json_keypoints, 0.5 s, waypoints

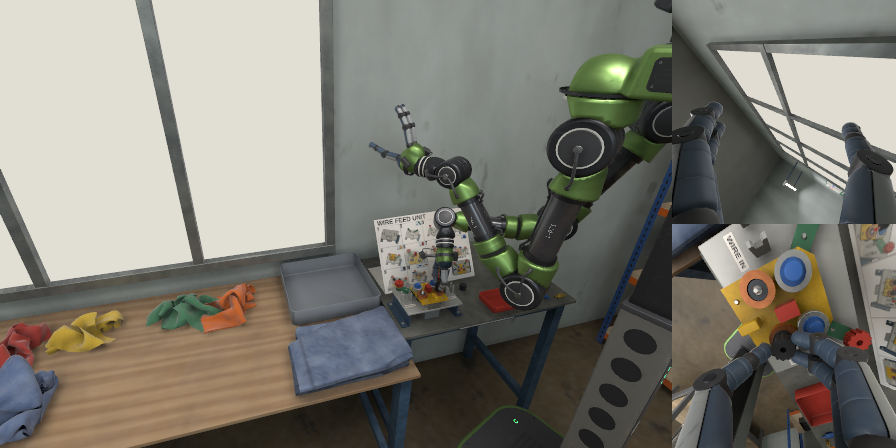R 432 146 136, 0 0 -100, 77 -64 0, 20, tips 0 -21 144, 12 17 146, -12 15 146. L 561 326 688, 77 16 62, 60 13 -79, 126, tips 0 75 145, 12 -74 147, -12 -74 147. Base. Camera -218 1068 924, 72 -52 -45, -58 -81 -1
{"right": {"points": [431.4, 145.9, 256.3, 416.7, 159.0, 136.3, 447.3, 133.5, 136.4], "thumb": [0.0, -21.3, 144.3], "index": [11.5, 16.6, 146.1], "middle": [-11.5, 14.6, 145.9]}, "left": {"points": [468.6, 306.8, 614.5, 605.1, 335.9, 630.9, 517.1, 317.1, 746.0], "thumb": [0.0, 75.2, 145.4], "index": [11.5, -74.0, 146.6], "middle": [-11.5, -74.0, 146.6]}, "base": [0.0, 0.0, 0.000]}

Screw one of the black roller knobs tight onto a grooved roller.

{"right": {"points": [431.6, 146.5, 257.3, 433.0, 158.6, 137.3, 430.4, 135.1, 137.3], "thumb": [0.0, -11.5, 141.9], "index": [11.5, 7.7, 143.7], "middle": [-11.5, 6.0, 143.4]}, "left": {"points": [468.0, 306.7, 614.7, 604.4, 335.7, 631.2, 516.3, 316.9, 746.2], "index": [11.5, -74.1, 146.5], "middle": [-11.5, -74.1, 146.5]}, "base": [0.0, -0.1, 0.000]}
